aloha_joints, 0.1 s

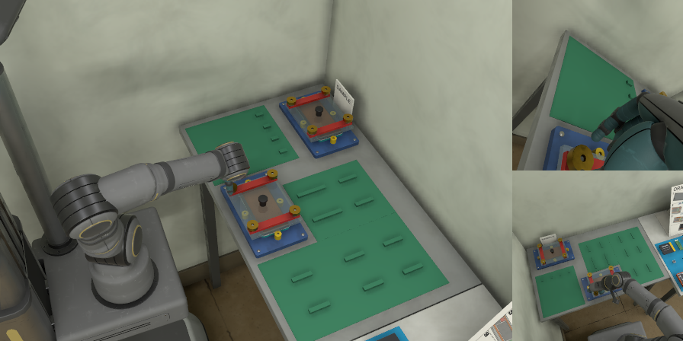R joints -63 -28 -55 133 13 44 -66, 347 94 872, -1 0 -100, 41 91 -1, 22, tips 13 15 105, 13 64 105, 5 36 62. Torso joints 397. Base. Camera 89 -765 1923, 23 62 -75, 94 -35 0
[-1.093, -0.481, -0.954, 2.321, 0.219, 0.774, -1.156, 0.28, 0.013, 0.015, 0.105, 0.013, 0.064, 0.105, 0.005, 0.036, 0.062, 0.397, 0.000, 0.000, 0.000]

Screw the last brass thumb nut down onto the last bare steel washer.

[-1.426, -0.455, -1.288, 2.197, 0.235, 0.959, -1.495, 0.28, 0.013, 0.015, 0.105, 0.013, 0.064, 0.105, 0.005, 0.036, 0.063, 0.397, 0.000, 0.000, 0.000]
